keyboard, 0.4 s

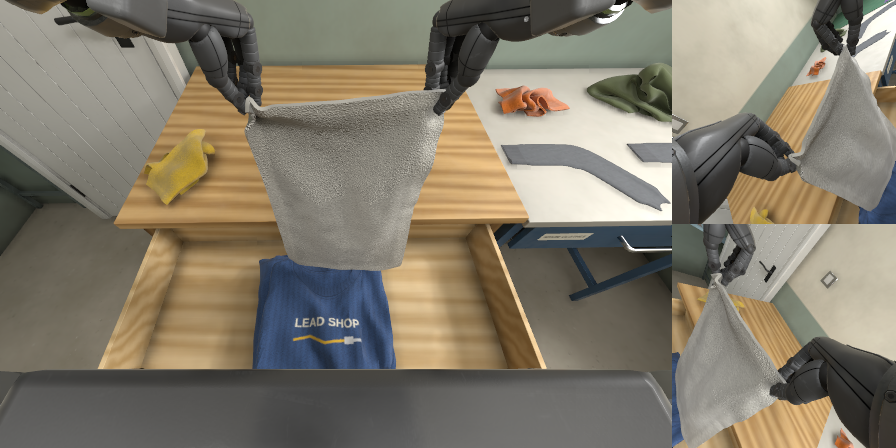R 109 162 264, -5 99 10, -48 -11 87, 0, tips 14 31 105, 19 42 106, 2 39 106, -11 38 102, -24 39 92. L -96 163 263, 5 99 9, -48 10 -87, 0, tips 12 -33 105, 18 -46 106, 4 -39 104, -11 -39 103, -23 -40 92. Base. Head 0 57. Camera 637, 0 84 54, 100 0 0

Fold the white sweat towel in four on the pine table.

R> a1 f10 w49 i8 e1 j5 L> d1 f10 w49 i8 q1 l5
